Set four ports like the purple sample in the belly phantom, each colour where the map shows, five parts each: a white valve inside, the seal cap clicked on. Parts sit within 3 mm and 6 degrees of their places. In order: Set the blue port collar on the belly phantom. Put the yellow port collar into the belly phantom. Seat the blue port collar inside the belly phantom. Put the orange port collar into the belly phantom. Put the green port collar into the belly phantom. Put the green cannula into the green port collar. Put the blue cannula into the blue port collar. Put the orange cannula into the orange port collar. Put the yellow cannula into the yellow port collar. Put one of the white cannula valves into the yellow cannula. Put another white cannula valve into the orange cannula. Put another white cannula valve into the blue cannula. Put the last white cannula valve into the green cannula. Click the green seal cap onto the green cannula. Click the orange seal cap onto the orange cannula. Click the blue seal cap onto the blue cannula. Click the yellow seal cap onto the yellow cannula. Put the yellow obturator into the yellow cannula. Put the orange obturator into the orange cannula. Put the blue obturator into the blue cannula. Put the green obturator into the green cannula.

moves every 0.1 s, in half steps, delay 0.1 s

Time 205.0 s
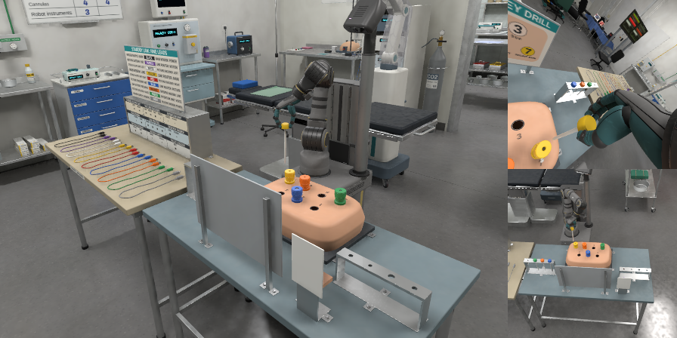C524 R525603579499600500404500529023t513520605i520555605m505556605e568573649

R520524493
R506520495
R498514499
R498508499
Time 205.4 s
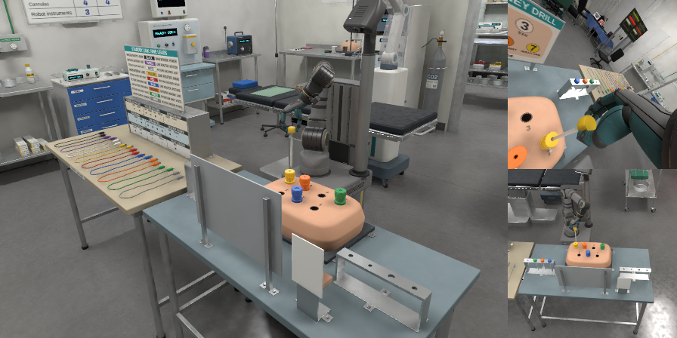C524 R529606577500600500405500530023t513520605i520555605m505556605e568573648

hold
R497502500
hold
hold
hold
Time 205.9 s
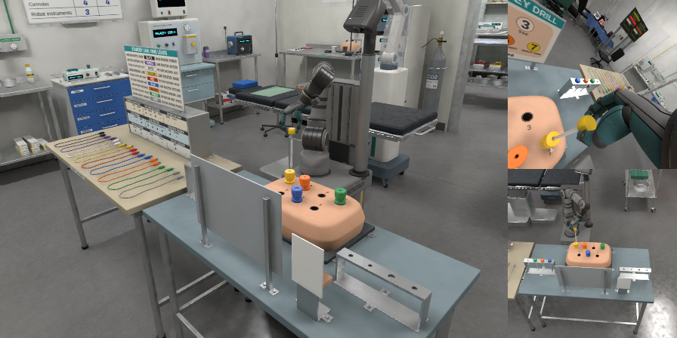C524 R529607577500600500405500530023t513520605i520555605m505556605e568573648

R496502502
R495506504
R492508507
R492510507
R491512506
R492512504
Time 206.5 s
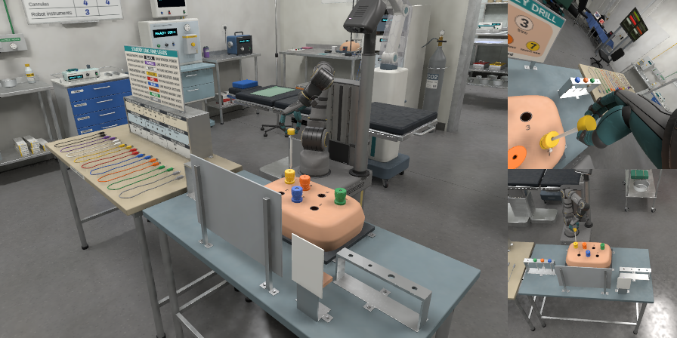C524 R528608578500600500405500530023t513520605i520555605m505556605e568573649

R493514502
R496514502
R497516500
R497516500
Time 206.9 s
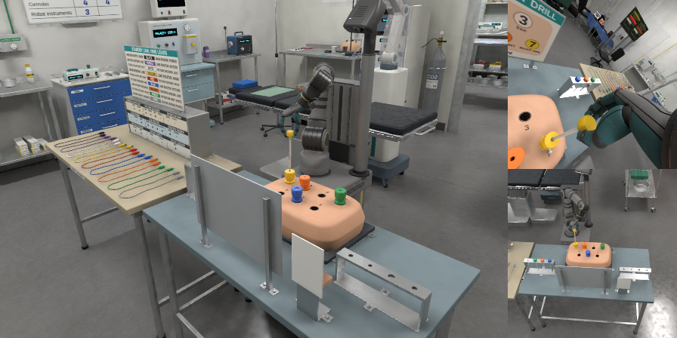C524 R528610578500600500405500530023t513520605i520555605m505556605e568573650

R497516500
R497514500
R497512500
Rt501517495i499492498
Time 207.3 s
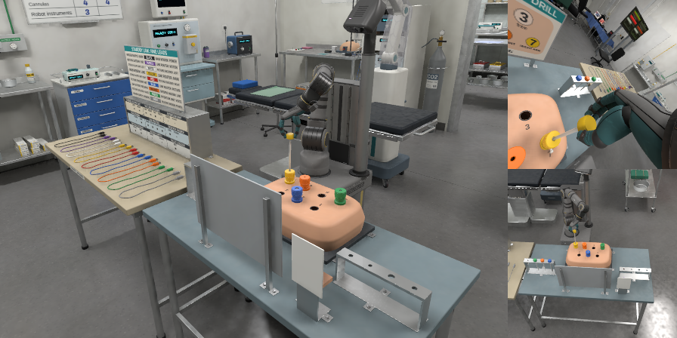C524 R528613578500600500405500530023t513520605i520555605m505556605e568573650

hold
hold
hold
R497512500
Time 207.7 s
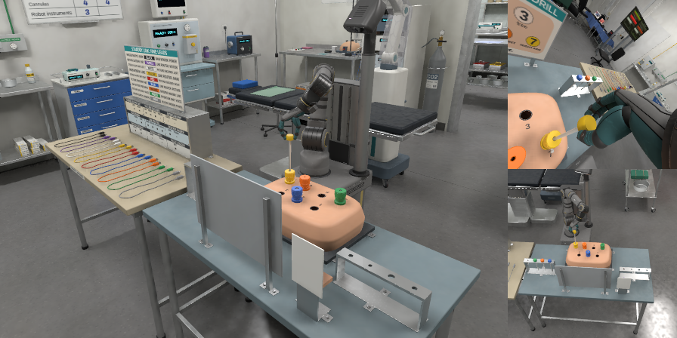C524 R528614578500600500405500530023t513520604i520555606m505556605e569573650

R497528500
R496554502498500499500
R496574502
R495590504
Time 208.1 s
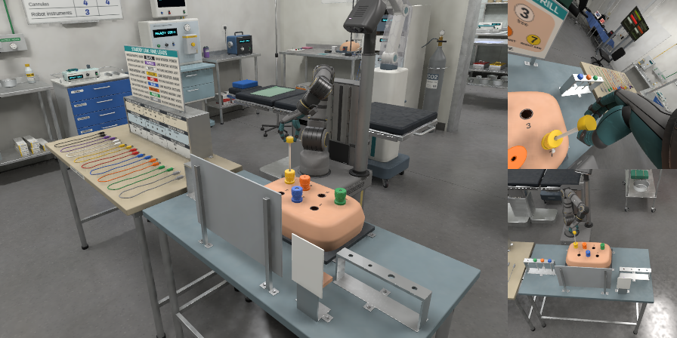C524 R527617579500600500405500530023t513520604i520555606m505556605e569573650

R495598504498500499500
R495600504
R496600502
R497588500498500499500
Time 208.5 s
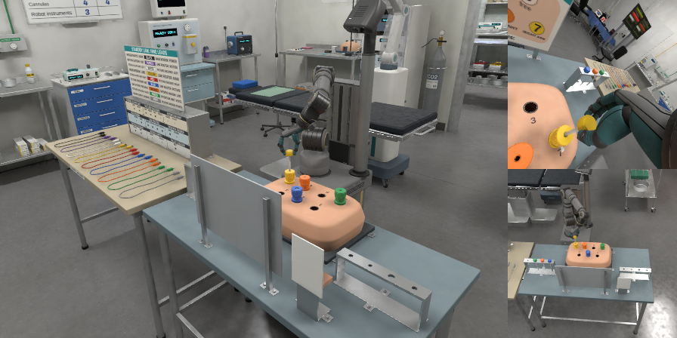C524 R527632579500600499405500530023t513520604i520555606m505556605e569573650

R497576500
R497554500
R497538500498500499500
hold
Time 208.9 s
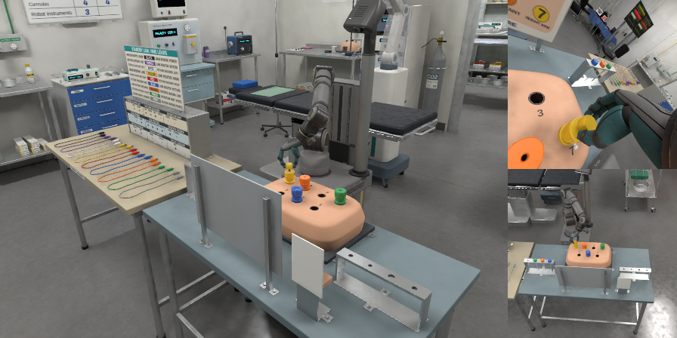C524 R527644579500600499405501530023t513520604i520555606m505556605e568573647

hold
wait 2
Rt501512497i499493498m500494498
R497500500t500504499i500498499m500498499
Rt500499500i500501500m500501500
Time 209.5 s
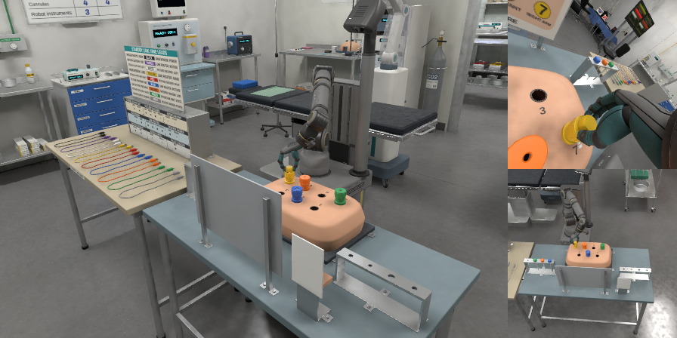C524 R527647579501600498405501530023t513520604i520555605m505556605e568573647

R497498500t500499500i500502500
R497490500t500499500i500502500m500502500
R497478500t500498500i500503500m500503500
R492462501t500495500i500507500m500506500
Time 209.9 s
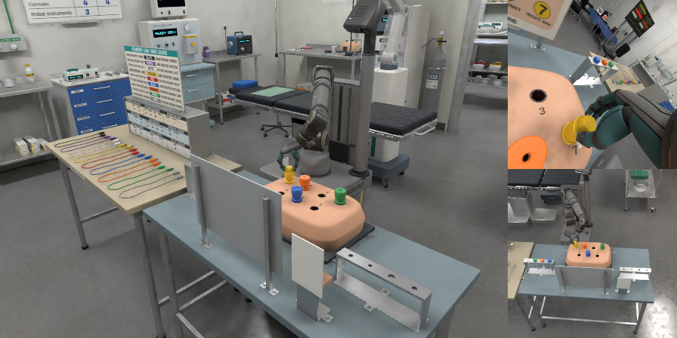C524 R527646579501600498405501530028t513518604i520558605m506558605e568573647

R480450503500498500500t500491500i500511500m500509500e498502516
R446456505500496500500t500494500m500508500
R410468511500492500500
R378484514500490500500
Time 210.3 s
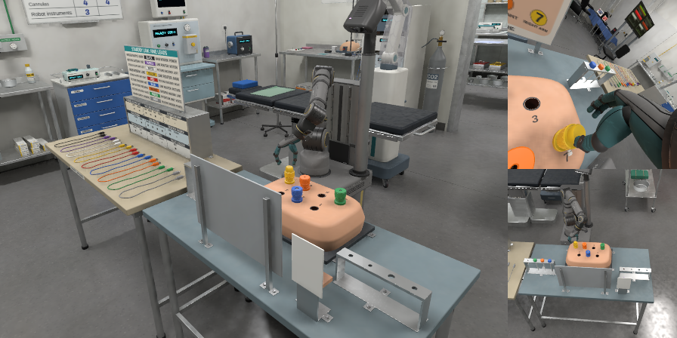C524 R523639580501600498404501529044t513510604i520568605m506567605e568573649

R360494519502486501500
R354500520502486501500
R351502520502484501500
R349504520500484503500
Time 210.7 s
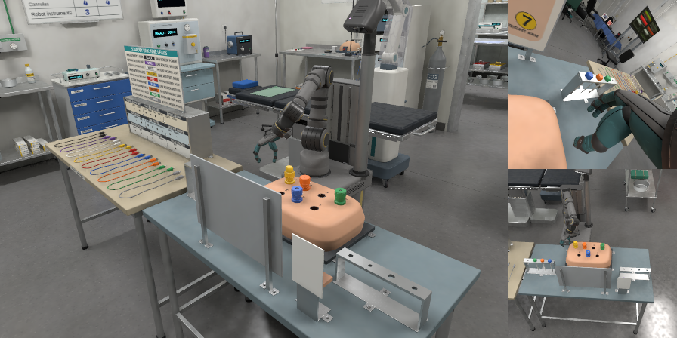C524 R503638582502600499403502523046t513510604i520569605m506569605e566572647

R349504520500484503500
R347506519500484503500
R349506520500484503500
R346506521500484503500
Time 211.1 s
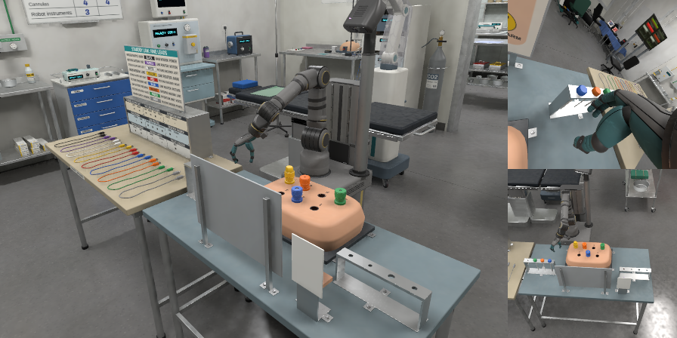C524 R480639586502600500401502515046t513510604i520569605m506569605e560571640

R349506520500486503500
R357506519500488503500
R371506517499488504500
R401512514
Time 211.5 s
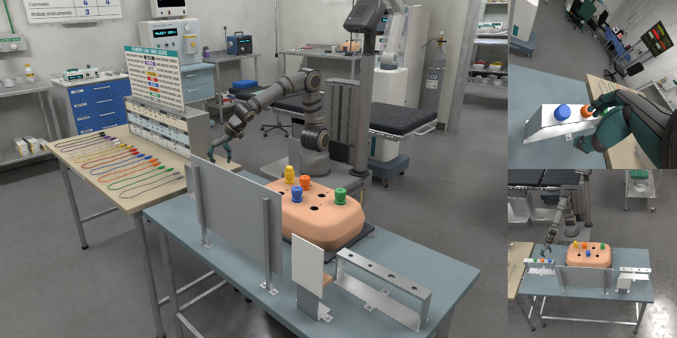C524 R458640589502600500400502507046t513510604i520569605m506569605e550572630

R431520509
R462524504
R482524501
R492518501
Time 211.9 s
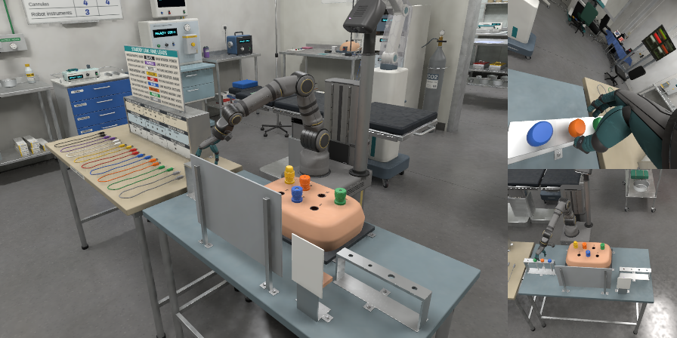C524 R448643590500600500400500504046t513510604i520569605m506569605e543575624

R497514500
hold
hold
R500502500
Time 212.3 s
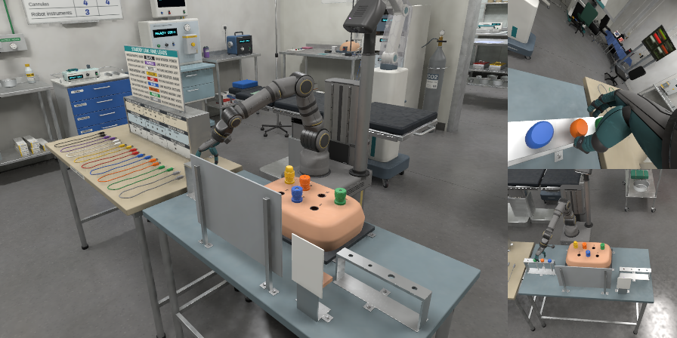C524 R447645591500600500400500504046t513510604i520569605m506569605e542575623

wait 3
R500512500t500504500i500497500m500498500
R500524500t500506500i500495500m500495500
R500532500t500506500
R499528502t500505500i500495500m500495500
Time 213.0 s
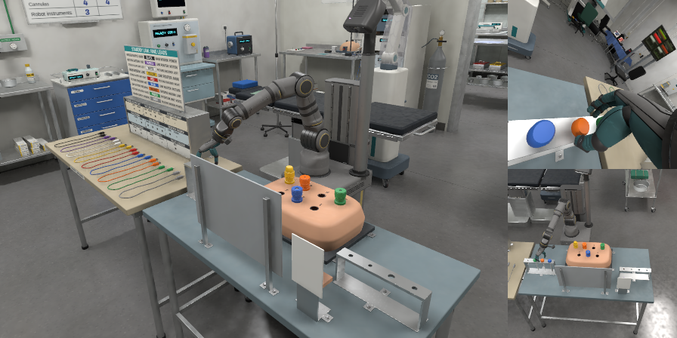C524 R447646591500600500400500504041t513513604i520566605m506567605e542575623

R499520502t500504500i500495500m500496500
Rt500504500i500495500m500496500
Rt500504500i500495500m500496500
Rt500504500i500495500m500496500
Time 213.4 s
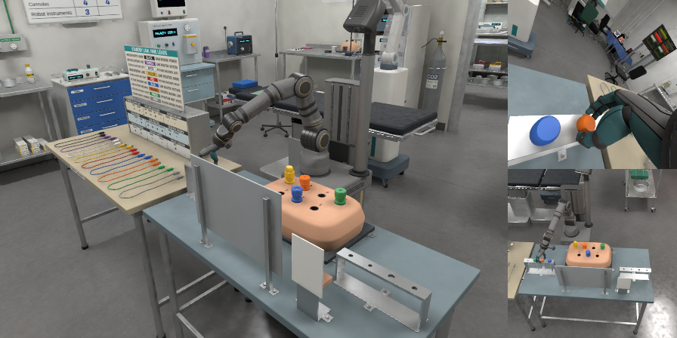C524 R447650591500600500400500504030t513518604i520560605m506561605e541576622

Rt500501500i499494500m500496500
Ri499499500m500501500
R500494500t500507498i499497499m500498499
R500488500t501514496i499495498m500496498
R500470500t501512497
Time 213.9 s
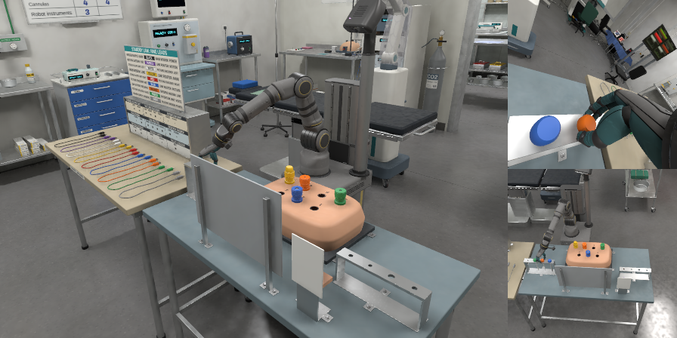C524 R447650591500600500400500504026t513519605i520558606m506558605e541576622

R500450500i499493499m500495499
R498418499
R499388502i499493498
R499366502
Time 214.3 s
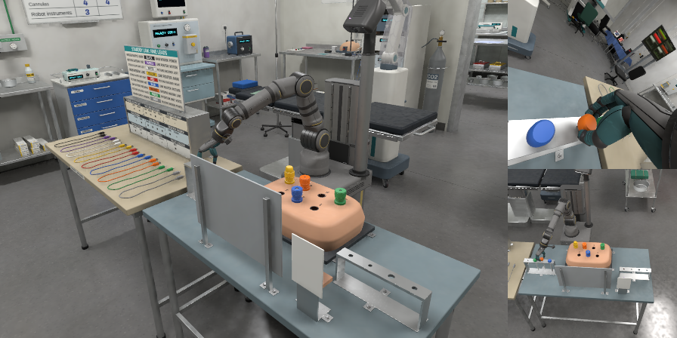C524 R447644591500600500400500504024t513521604i520558606m506558605e542575624

R500356500
R500360500
R504370498
R530398492501498498500
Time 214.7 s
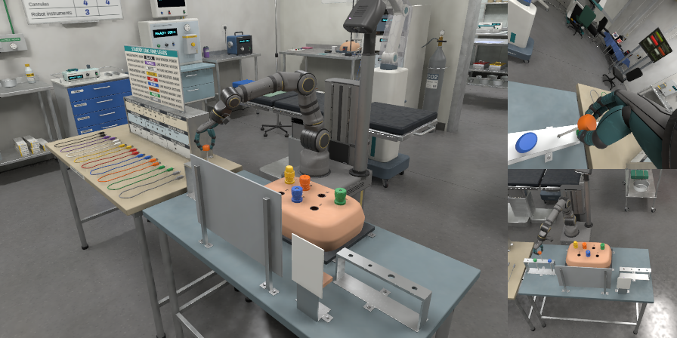C524 R447623591500600500400500504024t513521604i520557605m506558605e544574626

R562428483501496498500
R598456475500494500500
R621472467500492500500
R636482463500490500500t501511498
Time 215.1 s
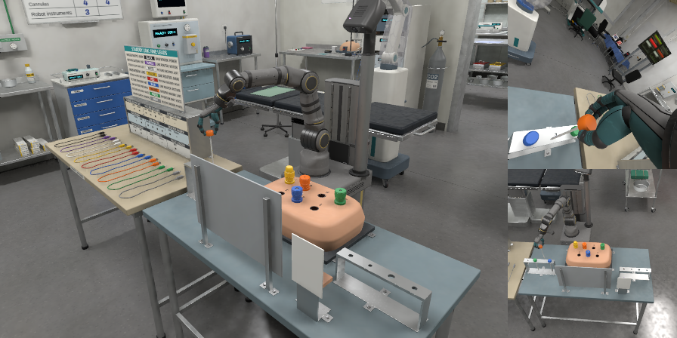C524 R454610589500600500400500503024t513521604i520557605m506558605e548573629

R642486463501488498500t501513497i499493498m499494498
R644490462501488498500t501515496i499492498
R644490462501488498500t501516496m500493497
R644490462501488498500
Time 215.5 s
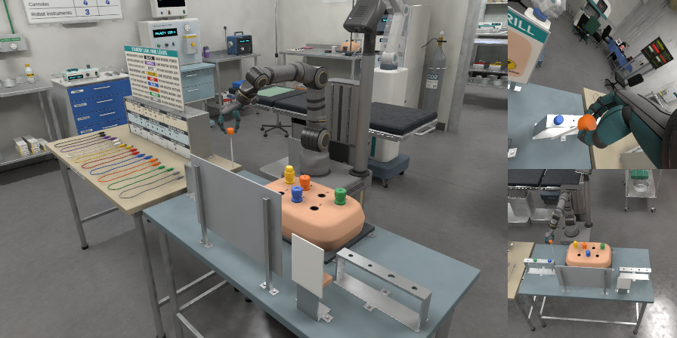C524 R475607583500600500400500497024t513521604i520557605m505558605e559571638

R643490461500488500500
R643490461500486497500
R643492461500486497500
R644492462500486497500
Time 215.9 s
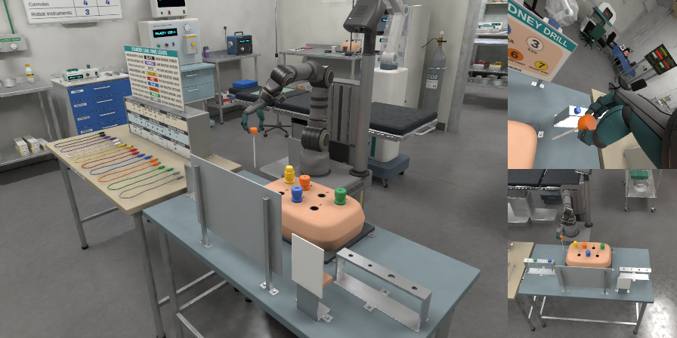C524 R497606576499600500400499491023t513521604i520557605m506557604e566572646

R644492462501488498500
R644490462501488498500
R642490463501488498500
R635492465
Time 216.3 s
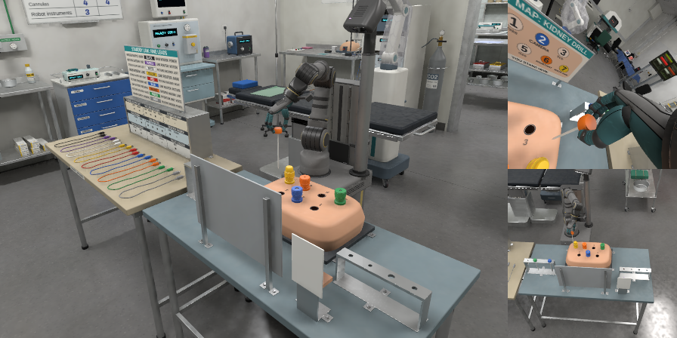C524 R519604570500600500401500484023t513521604i520557605m506557604e570573650

R621496467500492497500
R593504474500494497500
R563514482
R534520490
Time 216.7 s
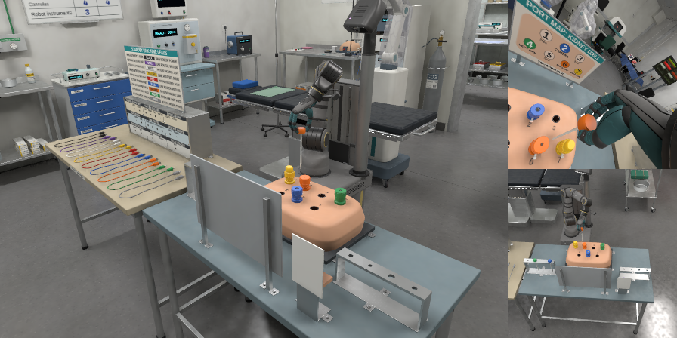C524 R539603565500600500402500479023t513521604i520557605m506557604e570573649

R515522496e494500501
R504518498
R498512499500500500500
hold
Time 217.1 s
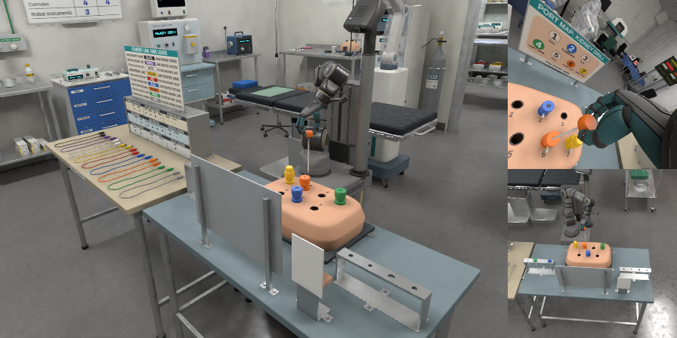C524 R543606563500600500402500479023t513521604i520557605m506557604e570573649

R497504500
R497502500
hold
hold
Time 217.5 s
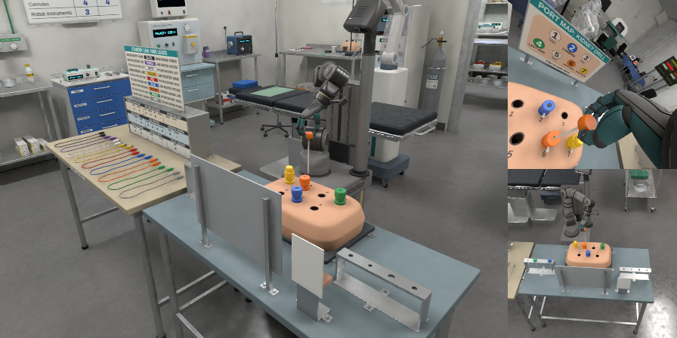C524 R543607563500600500402500478023t513521604i520557605m506557604e569573649

hold
R494502501
R490504503
R488506503
R485508504
R486510502
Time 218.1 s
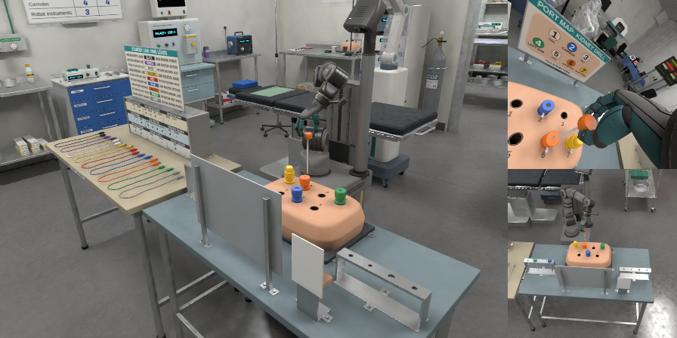C524 R542608564500600500402500479023t513521604i520557605m506557604e569573650

R486510502
R489510502
R492512501
R494514501
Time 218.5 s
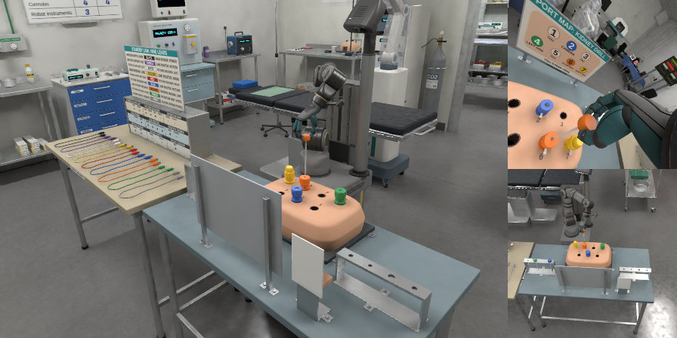C524 R541610564500600500402500479023t513521604i520557605m506557604e570574650

R496514502
R497514500
R497514500
R497514500
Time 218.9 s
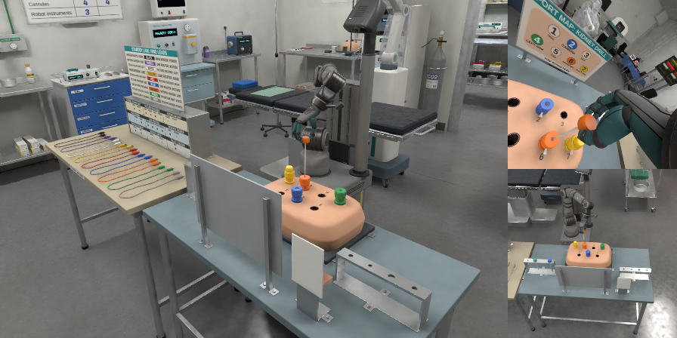C524 R540612564500600500402500479023t513521604i520557605m506557604e570574651

R497514500
hold
hold
hold
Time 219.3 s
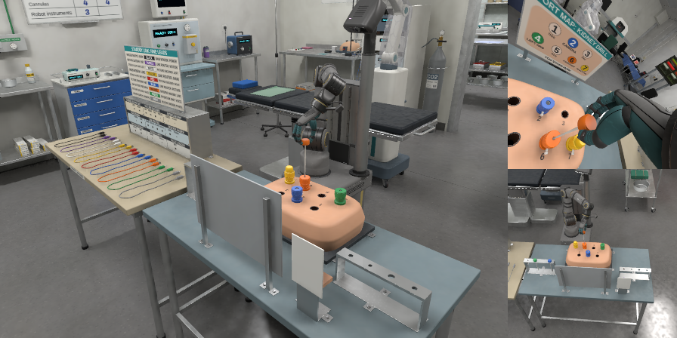C524 R540614564500600500402500478023t513521604i520557605m506557604e570574651

hold
R498512499
R498528499
R500554500
R499574502
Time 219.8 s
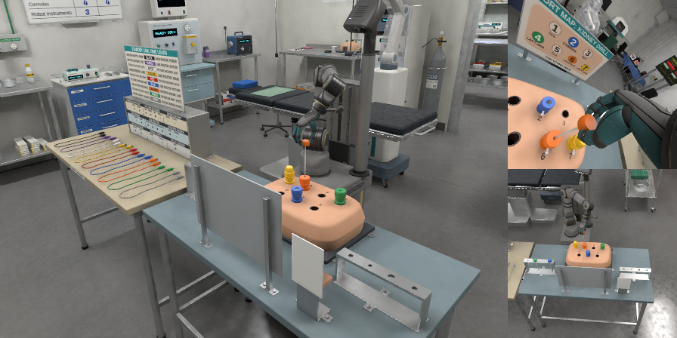C524 R540616564500600500402500479023t513521604i520557605m506557604e570574651

R499590502
R497598500
R497600500
R497600500498500499500
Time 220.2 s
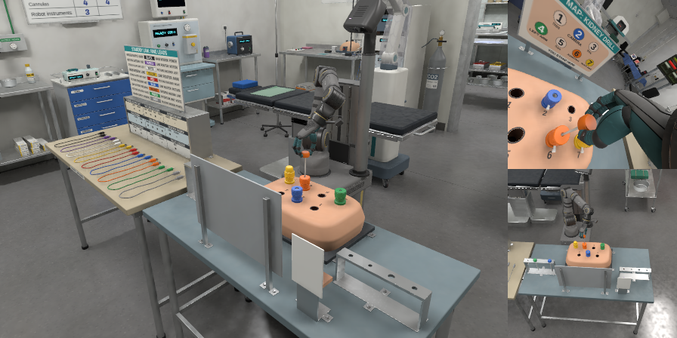C524 R541628564500600500402500479023t513521604i520557605m506557604e570574651

R499588502
R499576502
R499554502
R500538500
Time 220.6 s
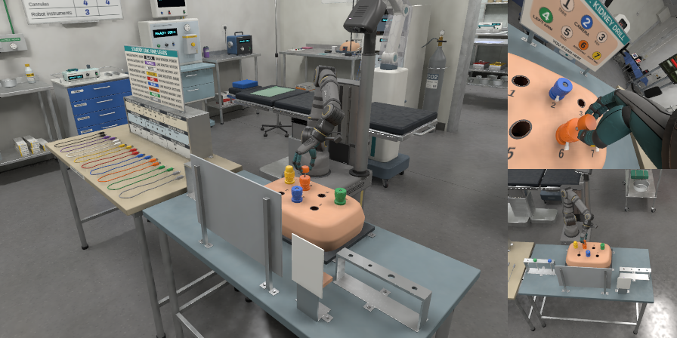C524 R541642564500600500402500479023t513521604i520557605m506557604e570573648

hold
R498510499
hold
hold
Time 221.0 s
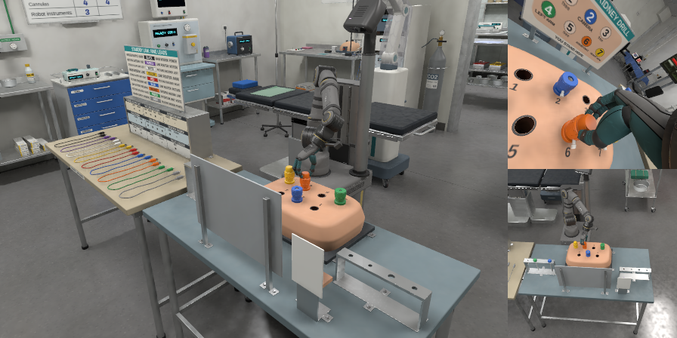C524 R541647564500600499402500479023t512521604i520557605m506557604e569573647

R497502500500500500500
hold
Rt501512497i500494499m499495499
Rt500504500i500498500m500498500
R497500500t500499500i500501500m500501500
Rt500499500i499501500
R497498500t500498500i500502500m500502500
R497490500t500498500i500503500m500503500
R497478500t500494500i500506500m500506500
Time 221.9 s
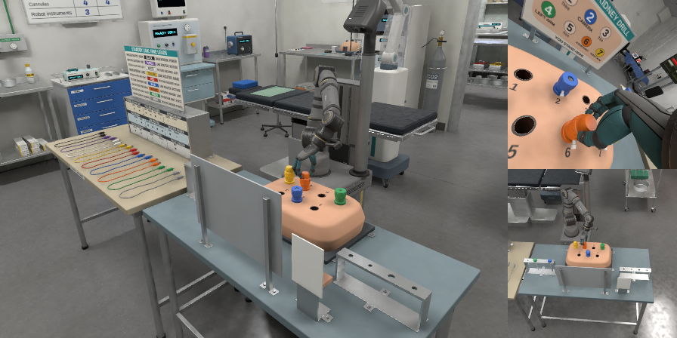C524 R541647564500600499402500479027t512519605i520559605m505559605e570573647

R492460501t500492500i500509500m500508500
R478448503
R441454509
R405468515
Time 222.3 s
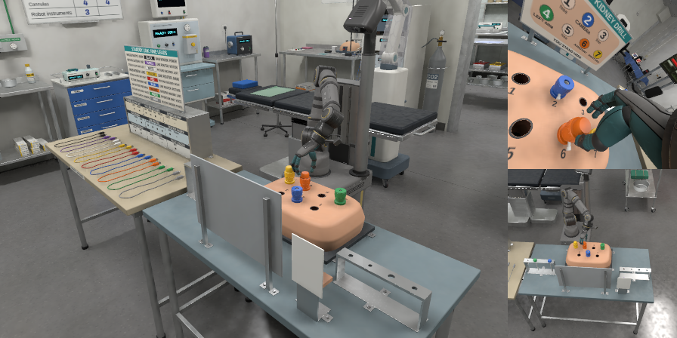C524 R540642565500600499402500478042t512512605i520567605m505567605e570573649

R373484518m500501501
R356494524
R348500525
R345502525
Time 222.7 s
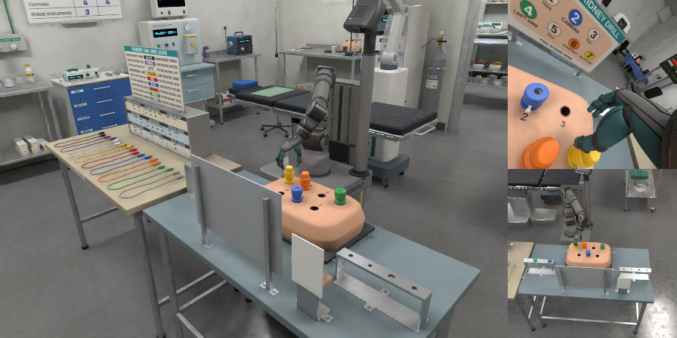C524 R524638567501600499402501478045t512510605i520568605m505569605e570573649

R345504525
R345504525500500503500
R344506527
R344506527
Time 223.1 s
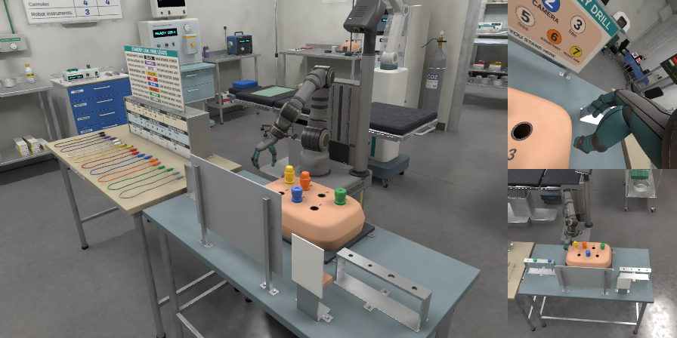C524 R501639571501600499402501478045t512510605i520568605m505569606e566572644

R344506527
R345506525
R351506524
R363508521
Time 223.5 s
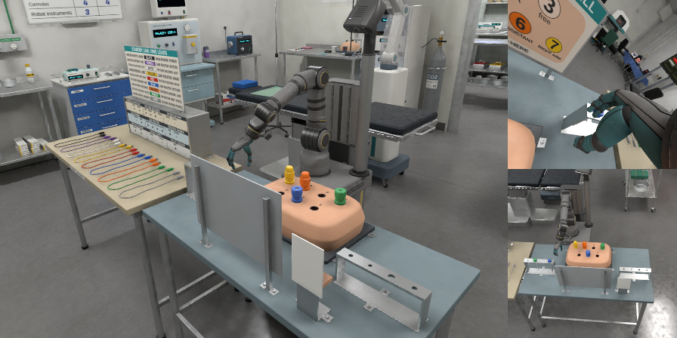C524 R478639575501600500402501478045t512510605i520568605m505569606e558571636

R393512518
R425518512
R458522506
R479524502
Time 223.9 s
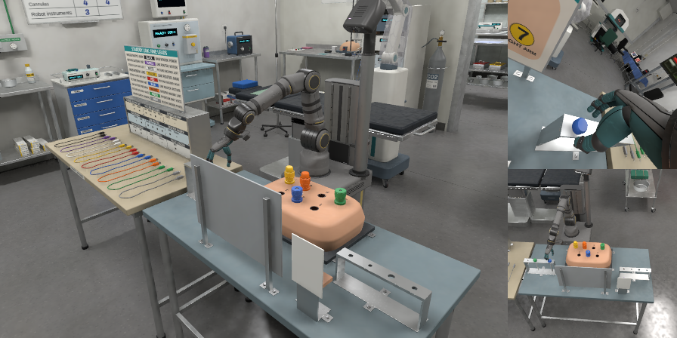C524 R460641579501600500402501478045t512510605i520568605m505569606e548573628

R492520501
R497516500
hold
hold
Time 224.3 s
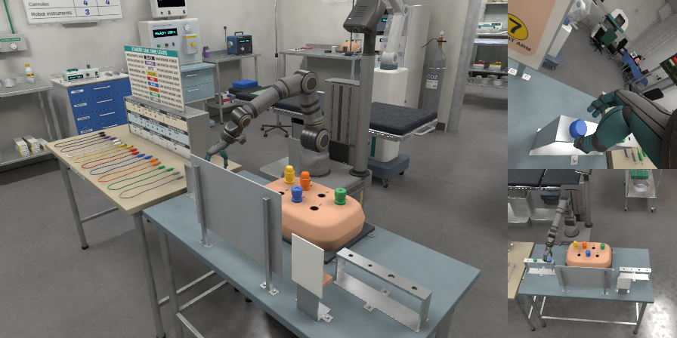C524 R457644579500600500402500478045t512510605i520568605m505569606e546573626

R498502499
hold
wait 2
R499512502t500503500i500497500m500497500
R500524503t500505500i500495500m500494500
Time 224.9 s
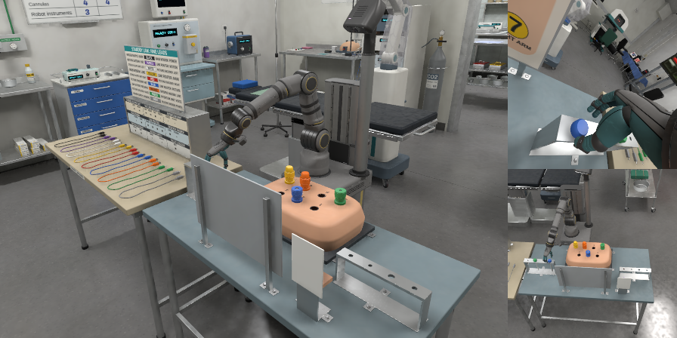C524 R457645579500600500402500478045t512510605i520568605m505569606e546573626

R500532503i500495500
R502530501501500498500t500505500i500495500m500494500
R500520500t500504500i500495500m500494500
Rt500504500i500495500m500494500
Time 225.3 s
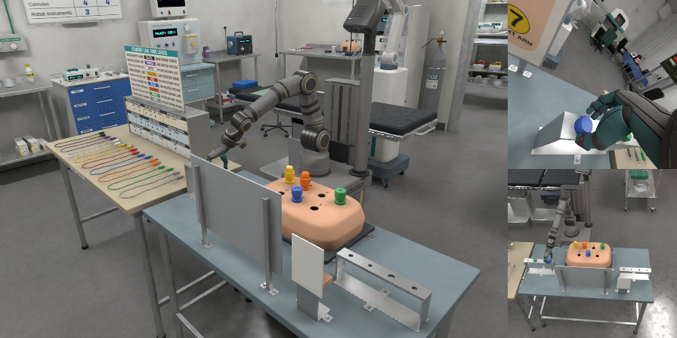C524 R458649579500600500402500479035t512515605i520563605m505562606e545574626

Rt500504500i500494500m500494500
Rt500504500i500494500m500494500
Rt501500500i500494500m500499500
Rt500502500i499499500m500498499
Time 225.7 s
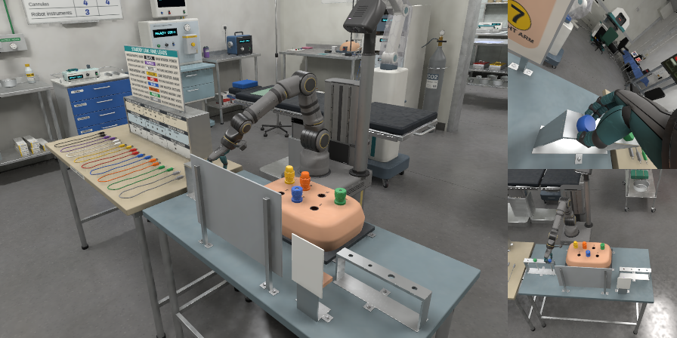C524 R458650579500600500402500478025t512518605i520557606m505556606e545574625

R499494502t501509498i499497499m500496498
R499486502t501516496i499495498m500493497
R499466502t501514497
R498444499i499494498
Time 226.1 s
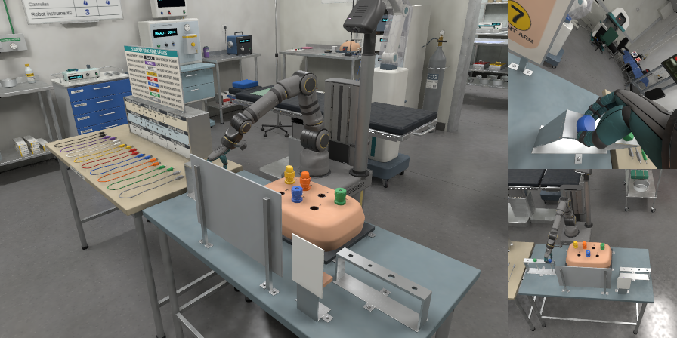C524 R458649579500600500402500478024t513519605i520556606m506555605e545574625

R498410499t501513497m499493497
R498380499
R500358500t501514497
R502352501i499493499m500493498
